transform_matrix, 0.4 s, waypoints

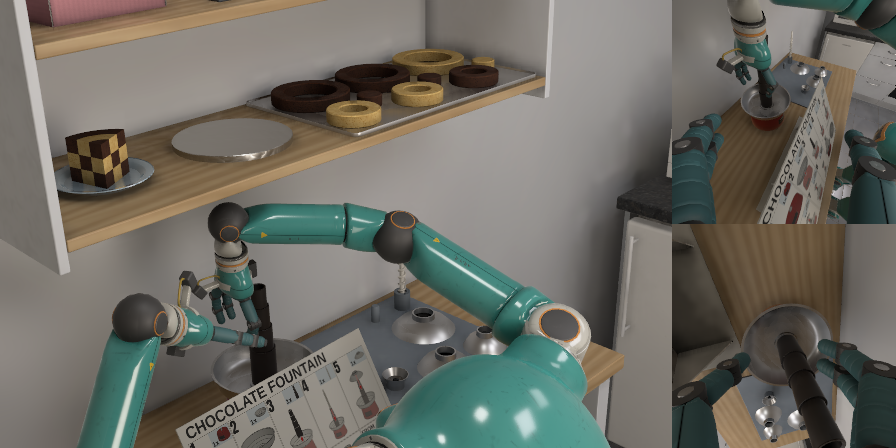R 556 13 1131, 15 -11 -98, 98 -11 16, 72, tips 0 -45 145, 12 44 147, -12 43 147. L 385 181 1254, 35 -75 -56, -91 -42 0, 126, tips 0 75 145, 12 -74 147, -12 -74 147. Base. Camera -709 924 2002, 67 -62 -40, -69 -72 -4
right matrix: 0.127 0.980 0.151 0.556 0.987 -0.110 -0.114 0.013 -0.095 0.163 -0.982 1.131; gripper: 0.072; thumb: 0.000 -0.045 0.145; index: 0.012 0.044 0.147; middle: -0.012 0.043 0.147
left matrix: 0.233 -0.907 0.352 0.385 -0.505 -0.422 -0.753 0.181 0.831 -0.002 -0.556 1.254; gripper: 0.126; thumb: 0.000 0.075 0.145; index: 0.012 -0.074 0.147; middle: -0.012 -0.074 0.147
base: 0.000 0.000 0.000

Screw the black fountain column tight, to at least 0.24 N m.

right matrix: -0.319 0.948 0.000 0.579 0.948 0.319 0.003 -0.056 0.003 0.001 -1.000 1.126; thumb: 0.000 -0.045 0.146
left matrix: 0.233 -0.907 0.352 0.385 -0.504 -0.422 -0.753 0.181 0.831 -0.002 -0.556 1.253
